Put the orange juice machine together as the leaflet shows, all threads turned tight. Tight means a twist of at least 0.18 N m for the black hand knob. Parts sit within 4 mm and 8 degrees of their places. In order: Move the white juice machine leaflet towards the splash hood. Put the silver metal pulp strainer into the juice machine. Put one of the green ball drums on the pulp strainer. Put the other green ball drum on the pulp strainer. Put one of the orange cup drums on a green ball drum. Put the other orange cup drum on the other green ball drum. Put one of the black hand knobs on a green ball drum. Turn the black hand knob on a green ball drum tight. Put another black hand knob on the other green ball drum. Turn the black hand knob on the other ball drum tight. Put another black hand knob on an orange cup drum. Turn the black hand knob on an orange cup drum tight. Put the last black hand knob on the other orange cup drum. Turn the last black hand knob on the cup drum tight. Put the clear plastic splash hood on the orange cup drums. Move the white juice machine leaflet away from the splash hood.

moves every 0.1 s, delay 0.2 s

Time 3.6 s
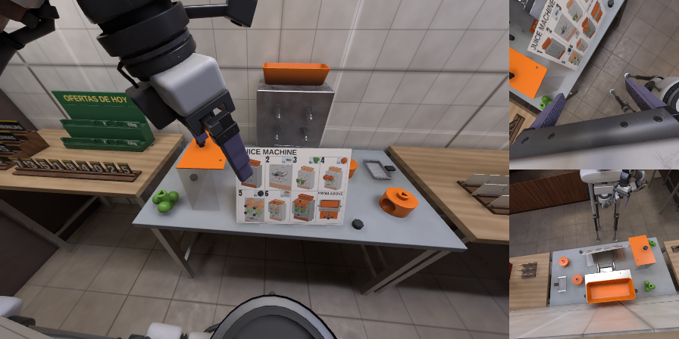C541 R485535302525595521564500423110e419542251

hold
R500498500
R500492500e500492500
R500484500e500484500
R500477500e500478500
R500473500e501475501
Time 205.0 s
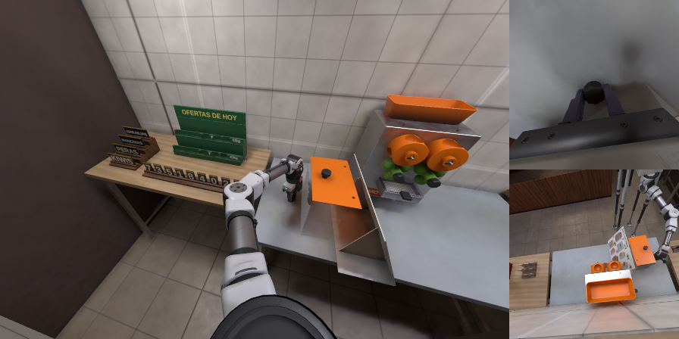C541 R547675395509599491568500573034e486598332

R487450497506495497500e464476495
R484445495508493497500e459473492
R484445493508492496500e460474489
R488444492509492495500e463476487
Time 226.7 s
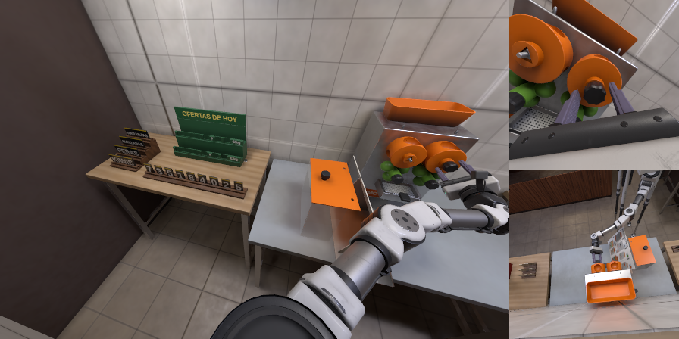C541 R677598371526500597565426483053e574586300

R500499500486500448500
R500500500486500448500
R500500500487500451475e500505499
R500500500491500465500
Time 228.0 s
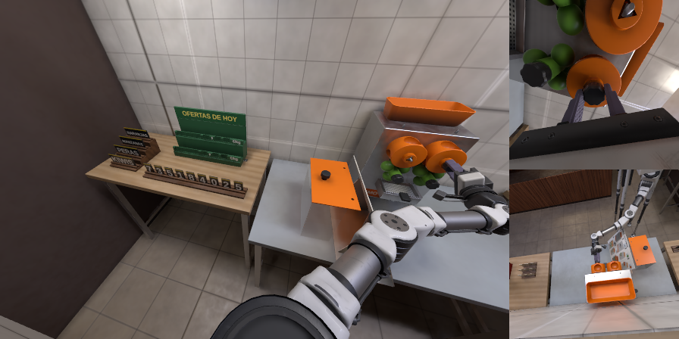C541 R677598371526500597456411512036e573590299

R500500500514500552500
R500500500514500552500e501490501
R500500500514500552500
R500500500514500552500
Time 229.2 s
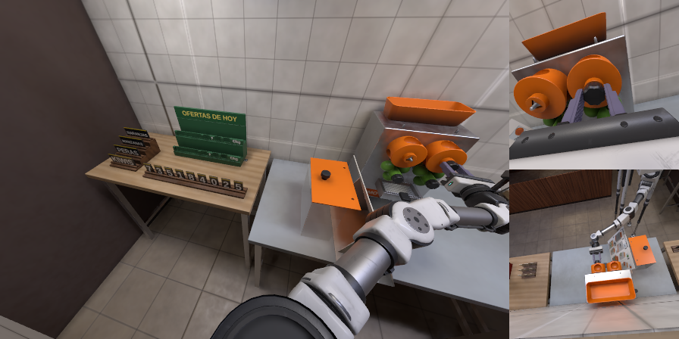C541 R677597371526500597594525475036e575580299

R499501499513500549517
R499501499509500535500
R499501499505500519500
hold
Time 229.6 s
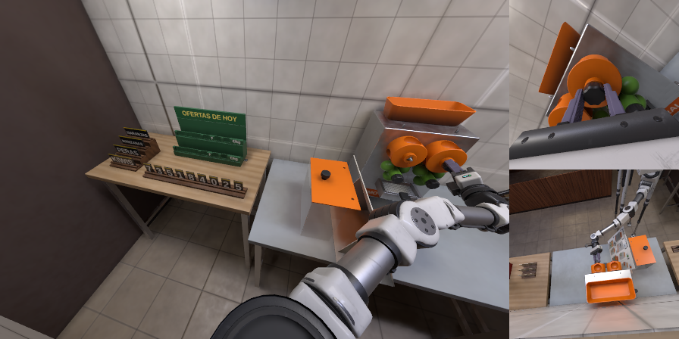C541 R677597371526500597557580485036e575578298

hold
hold
hold
hold
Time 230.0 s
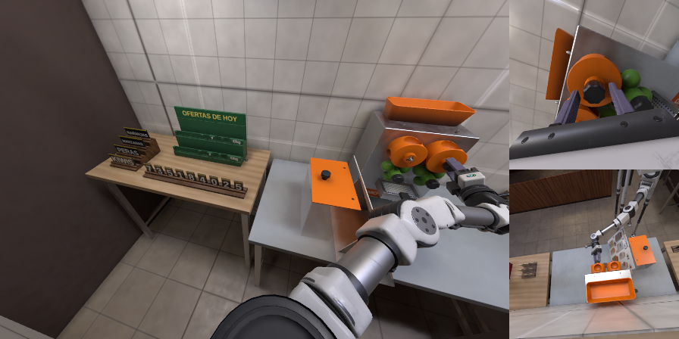C541 R677597371526500597553584486053e575578298

hold
R500501500494500480500e500500500
R500501501489500459500
R499500501486500449500
R499501500486500449500
R500499500486500449500
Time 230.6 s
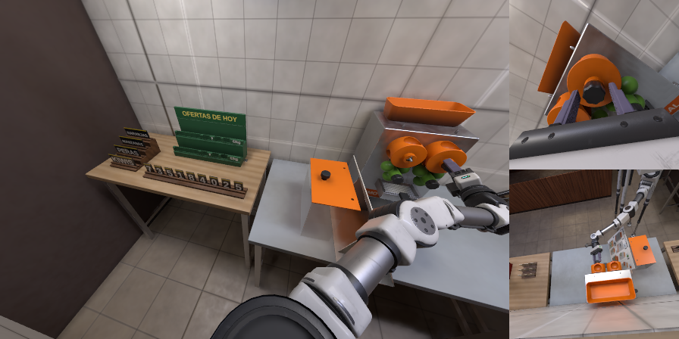C541 R677598371526500597573565480053e575579299

R501500499486500448500e502505499
R500499500486499448500
R500500500486500449500
R500501500486500449500
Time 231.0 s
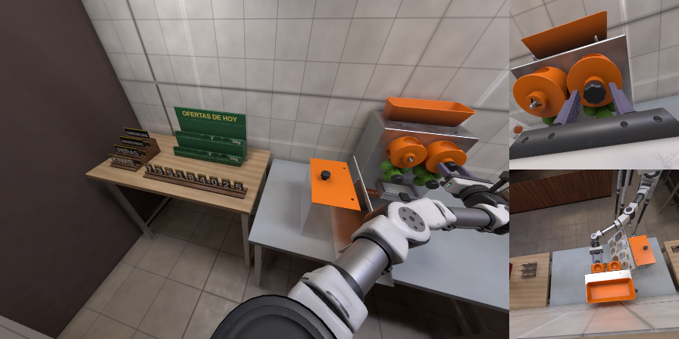C541 R677598371526500597596495474053e574582299

R500500500486500448500
R500499500486500448500
R500500500486500449500
R500500500486500449500e502505499
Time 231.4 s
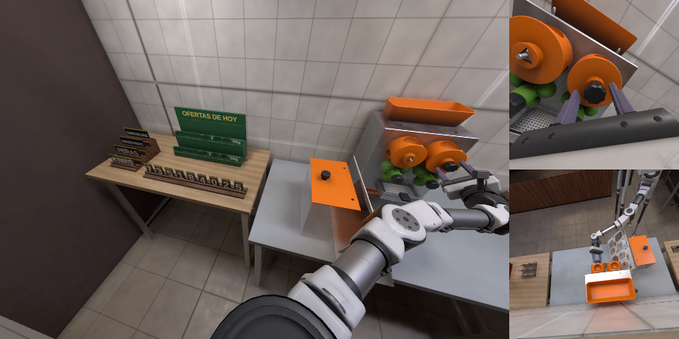C541 R677598371526500597559421484053e573586300

R500500500486500448500
R500499500487500448500
R500501500487500451475
R500500500491500466500
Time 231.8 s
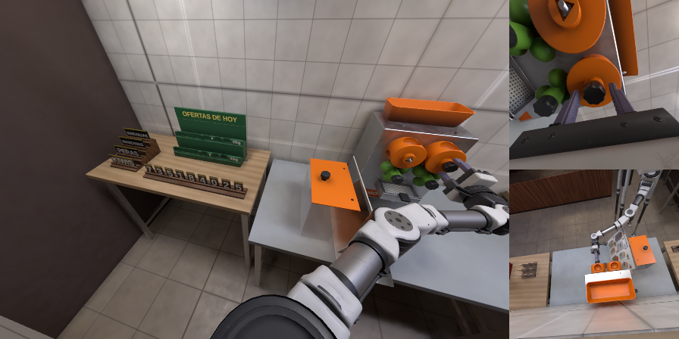C541 R677598371526500597490401503053e573589300

R500499500495500482500
R500500500
hold
R500500500500500500500
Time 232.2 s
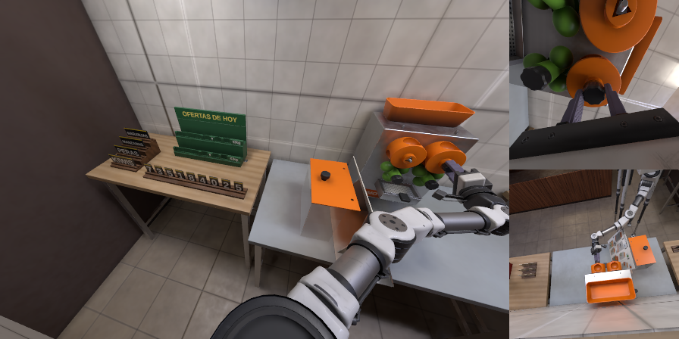C541 R677599371526500597450414513037e573591299

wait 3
R500500500505500520500
R500500500511500541500
R500500500514500551500e502490502
R500500500514500552500
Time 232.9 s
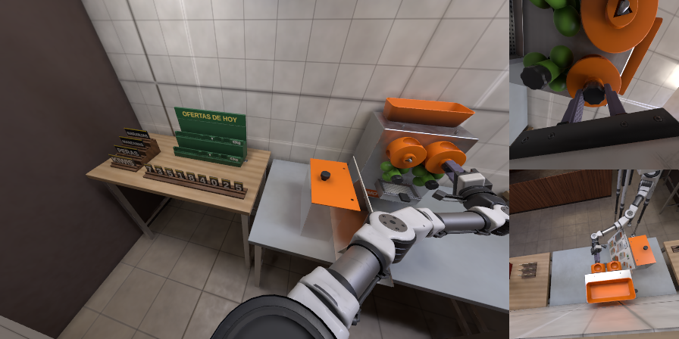C541 R677599371526500597458410511037e573591299

R500500500514500552500
R500501500514499551500
R500501500514499551500
R500501500514500552500
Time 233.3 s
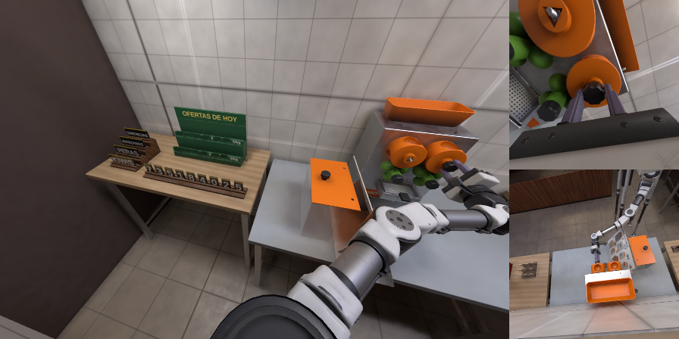C541 R677598371526500597530405492037e573587300

R500501500514500552500e500490501
R500501500514500552500
R500502500514499552500
R500502500514499552500
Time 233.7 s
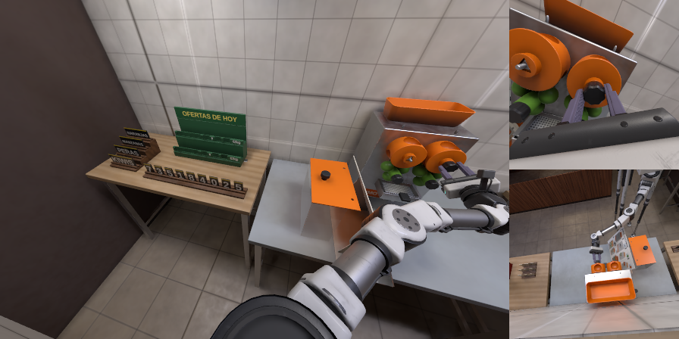C541 R677597371526499597589461476037e574582299

R499502500513499551500
R499502500513499551500
R499502500513499552500e502492497
R499502500513499549516
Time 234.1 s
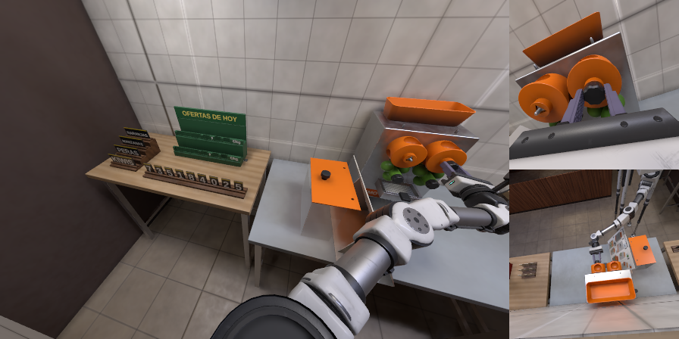C541 R677597371526499597593526475037e575581299

R499502500509500535500
R499502500505500518500
R499502500501499507500
hold
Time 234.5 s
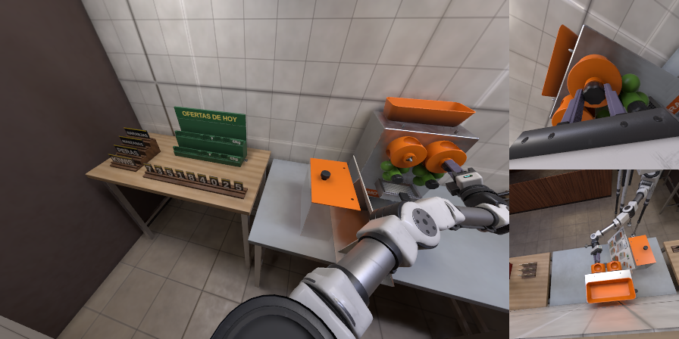C541 R677598371526500596555582485039e575578298

R500499499500500500500
hold
hold
hold
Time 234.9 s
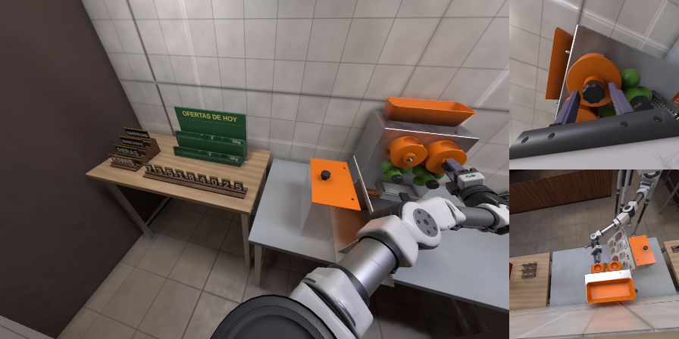C541 R677598371526500597552584486053e575578298

R500500500494500479500
R500500500489500459500
R500500501486500449500e500505501
R500499501486500448500
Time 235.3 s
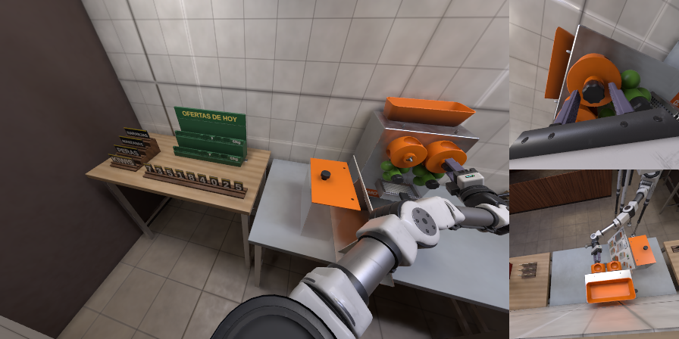C541 R677598371526500597567572482053e575579299

R500499500486500447500
R500501500486500448500
R500500500486500448500
R500500500486500448500
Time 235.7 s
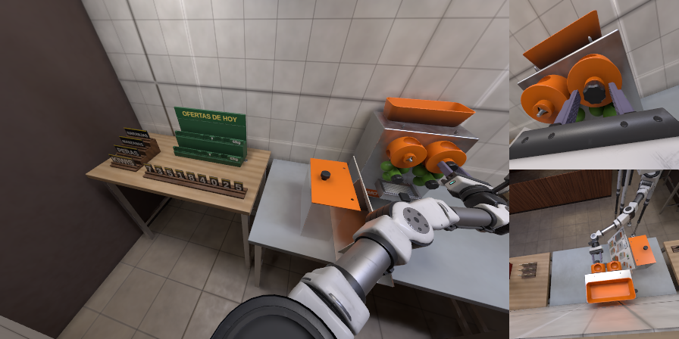C541 R677598371526500597597503474053e574582299

R500499500486500448500e499505501
R500500500486500448500
R500499500486500448500
R500500500486500448500
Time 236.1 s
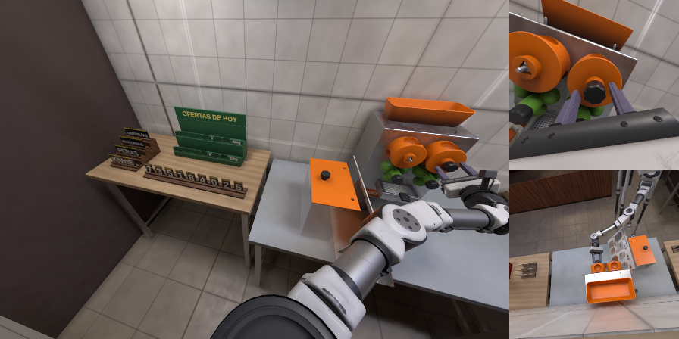C541 R677598371526500597578440479053e574584300

R500500500486500448500
R500501500486500448500e500506499
R500500500486500448500
R500499500487500451475
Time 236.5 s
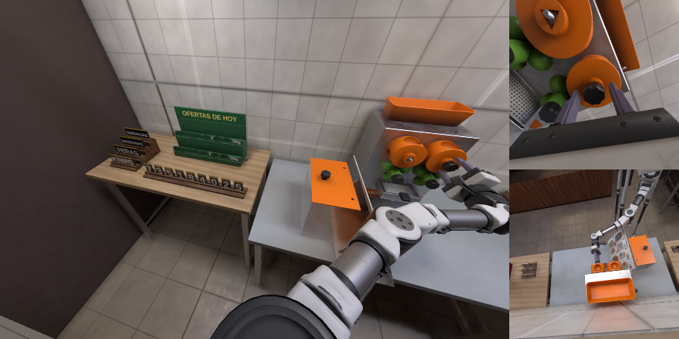C541 R677598371526500597506400498053e573588300

R500500500490500465500
R500500500495500481500
hold
hold
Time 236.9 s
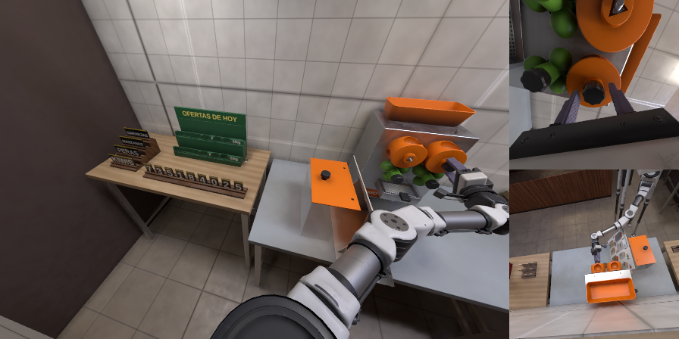C541 R677598371526500597450414513041e573590299

R500499500500500500500
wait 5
R500499499
hold
hold
R500499499506500520500
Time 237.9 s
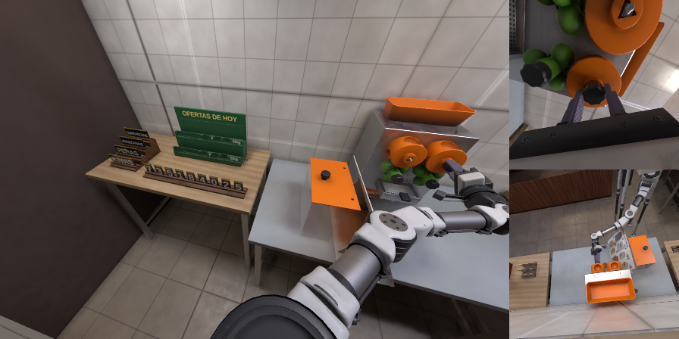C541 R677598371526500597447416514037e573590299

R500499499511500540500
R500499499514500550500e502490501
R500499499514500550500
R500499499514500550500
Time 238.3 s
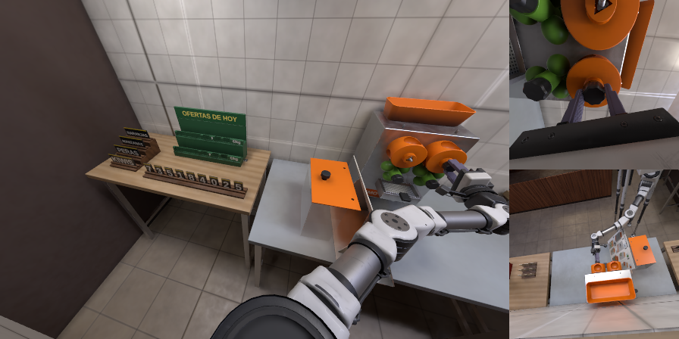C541 R677598371526500597489401503037e573588299

R500499499514500550500
R500500499514500551500
R500500499514500551500
R500500499514500550500e503489499
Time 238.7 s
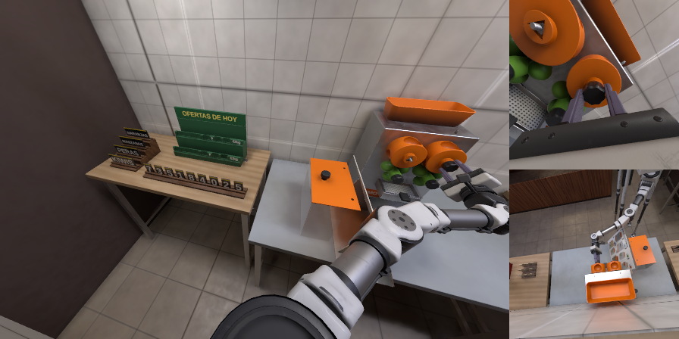C541 R677598371526500597557419485037e574586300

R500500499514500550500
R499500499514500551500
R499500499514500551500
R499500499514500550500
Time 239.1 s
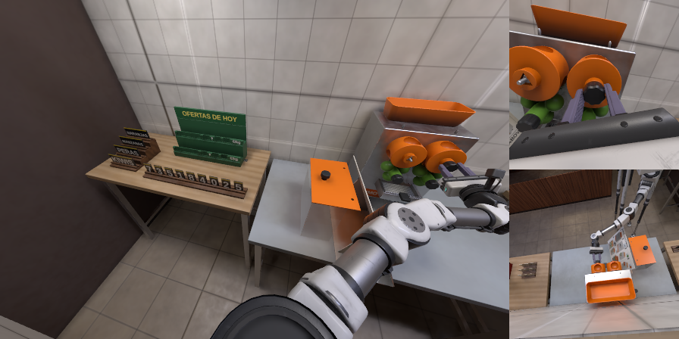C541 R677598371526500597595481474037e574582299

R499500499513500549500
R499500499511499541500
R499500499508499531500
R499500499505500517500
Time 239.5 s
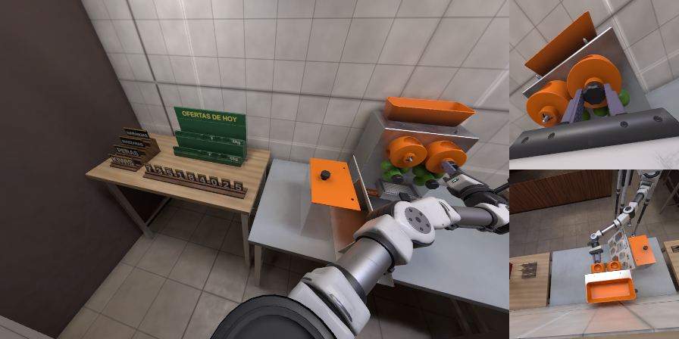C541 R677598371526500597587543477037e575580299

hold
R498500499500500501500
hold
hold
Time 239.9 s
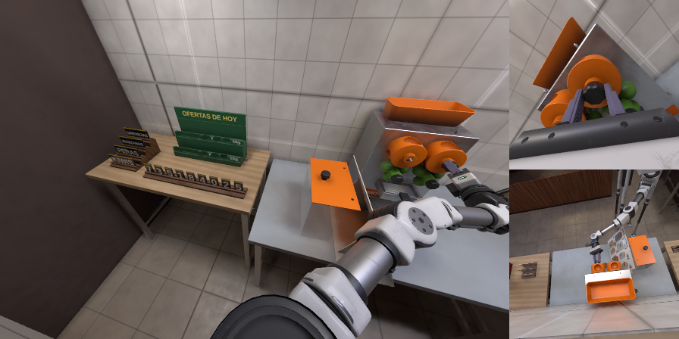C541 R677598371526500596576562480037e575579298

R499500499502499509500
R499500499505499519500
R499500499506500524500
R498500499506500522500
R498500499504500514500
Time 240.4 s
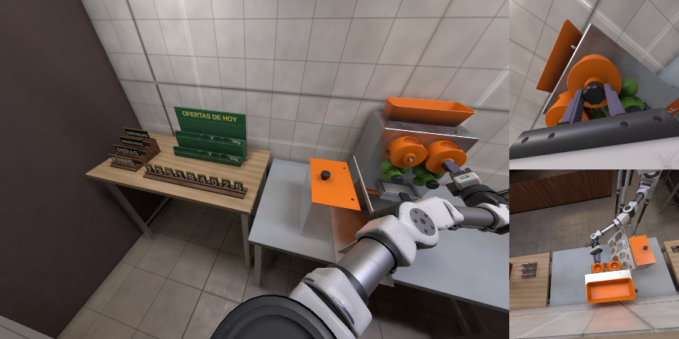C541 R678598371526500597567572482037e575579298

hold
hold
R498500499502499509500
R498500499505499519500e502495498
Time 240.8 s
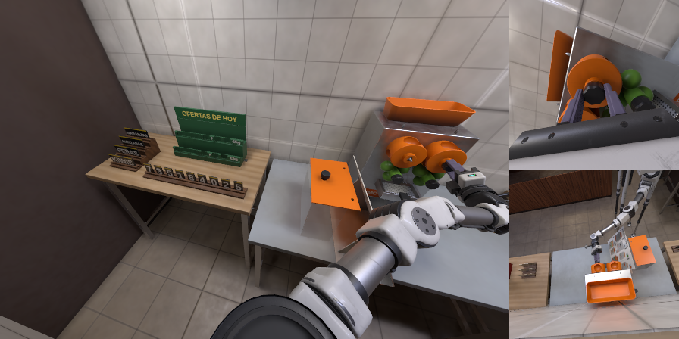C541 R677598371526500596550586487037e575578298

R498500499507499524500
R498500499506499522500
R498500499504499514500
hold
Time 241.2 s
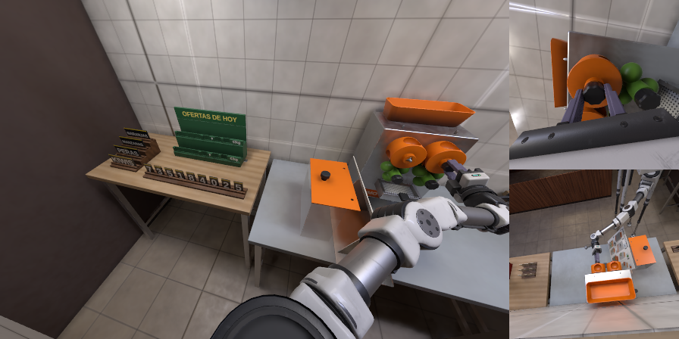C541 R677598371526500597526596493037e576577297

hold
hold
R498500499502500508500
R498500499504500515500
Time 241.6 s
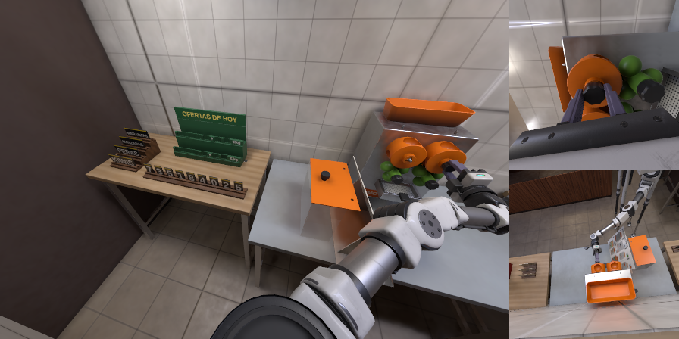C541 R677598371526500597518598495037e576577297

R498500499505499519500
R498500499505499518500
R498500499503499511500
R498500499501499504500
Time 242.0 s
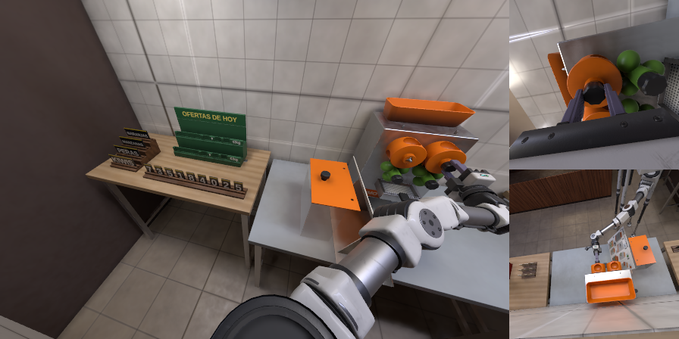C541 R677598371526500596500600500037e576576297

hold
hold
R500499500500500500500
hold
hold
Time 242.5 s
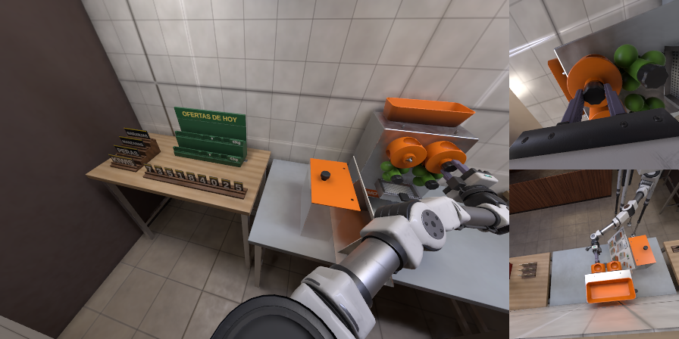C541 R677598371526500597490599503037e576576297

hold
R499499500500500500516
hold
hold
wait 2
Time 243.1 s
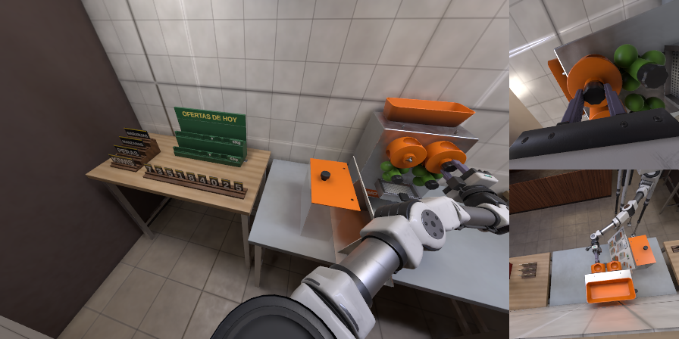C541 R677598371526500597489599503040e576576297

hold
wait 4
R500501500
R500502500500500499500
hold
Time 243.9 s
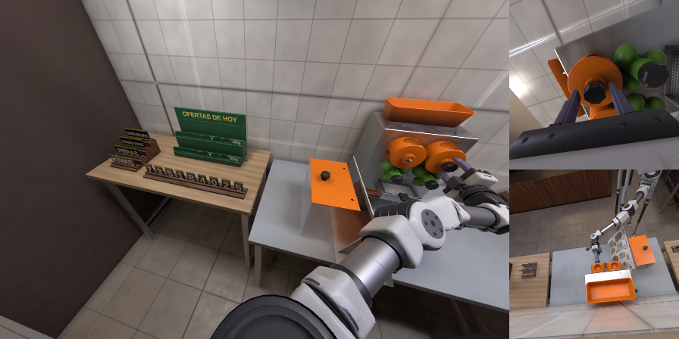C541 R677598371526500597490599503053e576576297

hold
hold
R499500500494499480500
R499500499489500460500
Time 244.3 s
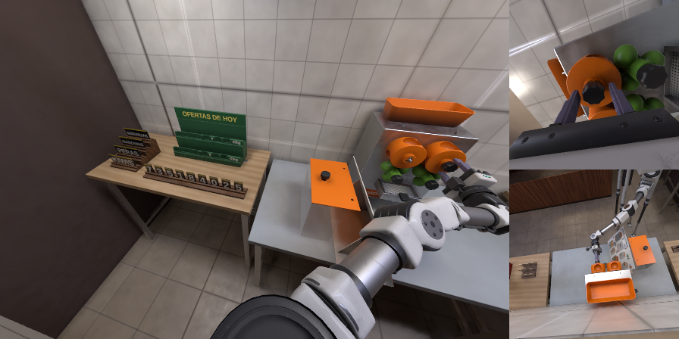C541 R677598371526500597490599503053e576577297

R498501500486500450500
R499500500486500449500
R500500500486500448500
R500500500487500449500e499504501
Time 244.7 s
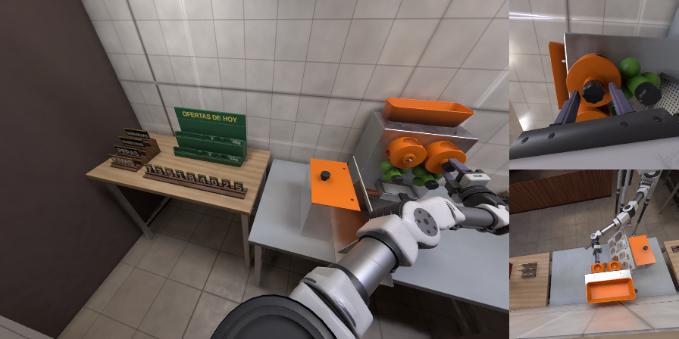C541 R677599371526500597534593491053e575578298

R500500501487500449500
R500500500487500452475
R500500500490500466500
R500499500495500482500
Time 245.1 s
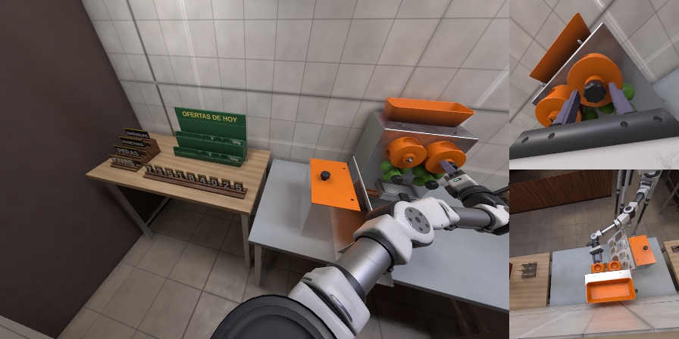C541 R677598371526499597587543477053e575580299

R500500499499500493500
R498500500
hold
hold
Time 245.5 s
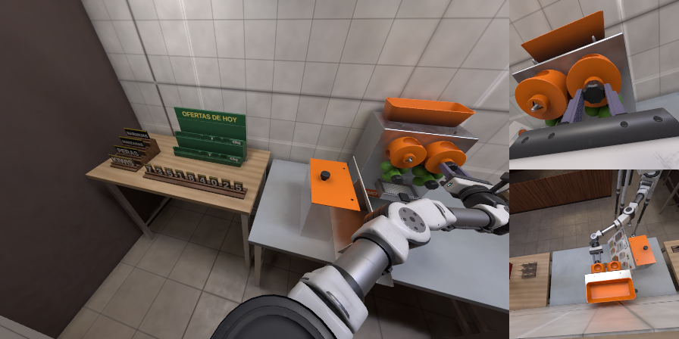C541 R677599371526500597596510474037e574582299

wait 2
R498500500504499517500
R498500500509499533500
R498500500511499541500
R498501500511499540500
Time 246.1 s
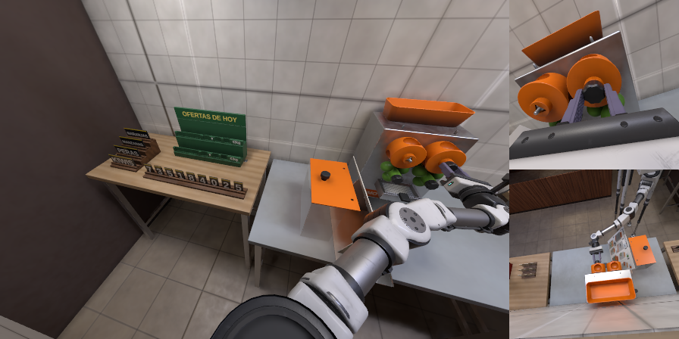C541 R677599371526500597594524475037e574582299

R498501500510499536500
R498501500508499530500
R498501500505499518500
R498501500502499508500
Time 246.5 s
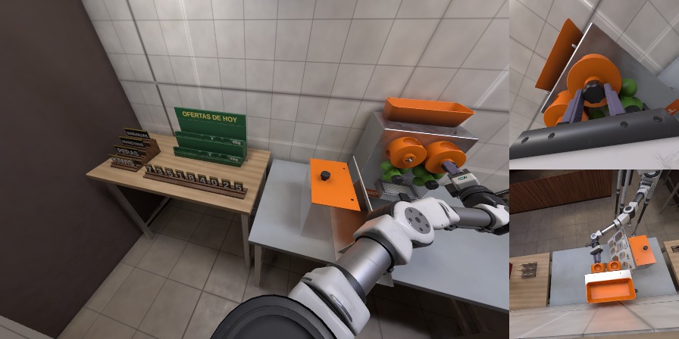C541 R677598371526500596565574482037e575580299

hold
hold
R498501500503499510500
R498501500506499520500e501495498
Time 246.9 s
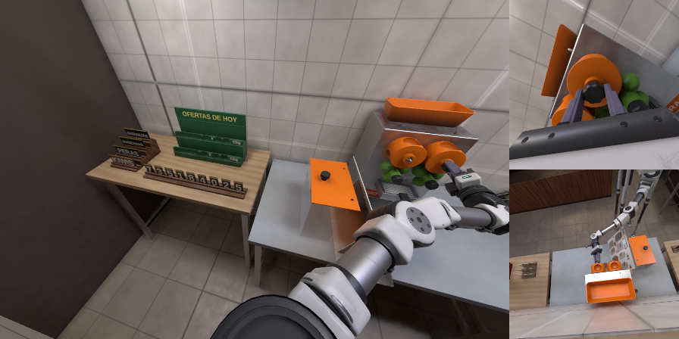C541 R677598371526500597560578484037e575580299

R498501500507499525500
R498501500506499524500
R498501500504499516500
hold
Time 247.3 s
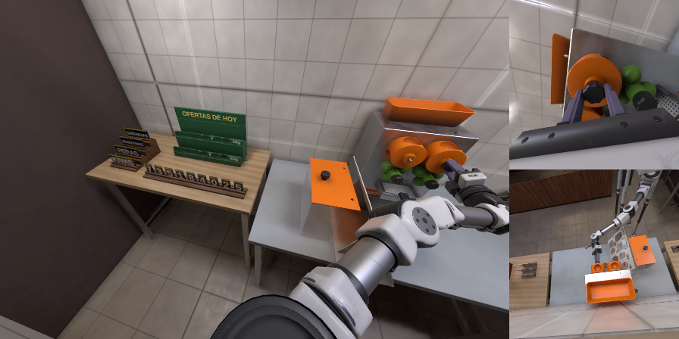C541 R677598371526500597535593491037e575578298

hold
R499501500503500510500
R499501500506500520500
R498502500507499525500
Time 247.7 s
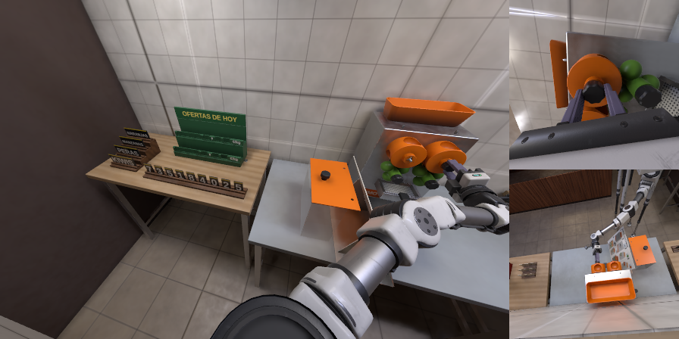C541 R677598371526500596526596493037e575577298

R498502500506499524500
R498502500504499516500
hold
hold
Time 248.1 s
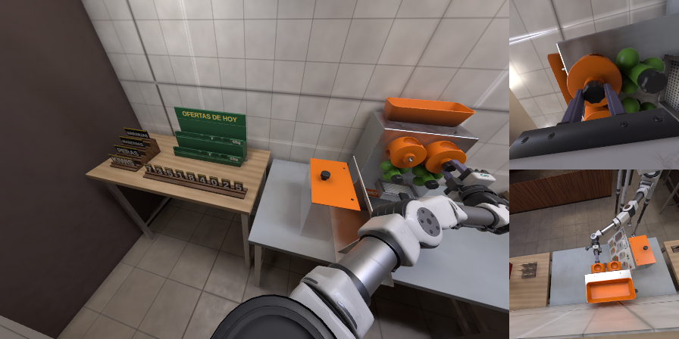C541 R677598372526500597497600501037e575576298

R500500500500500500500
hold
hold
hold
R500500500500500500516
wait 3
